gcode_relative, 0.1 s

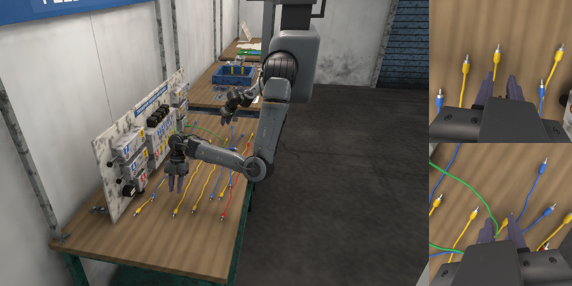R 331 -268 132, 30 -34 -89, -75 -66 0, 26. L 430 345 91, 2 37 -93, 100 -3 1, 26. Base. Camera 37 1250 871, 20 -85 -49, -97 -22 -2

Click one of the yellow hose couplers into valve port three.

T1 G91 G1 X-5.6 Y1.1 Z-4.2 A-0.4 B0.0 C-0.4 S26.1
T2 G91 G1 X-2.8 Y11.4 Z-8.5 A0.1 B0.1 C0.6 S25.9
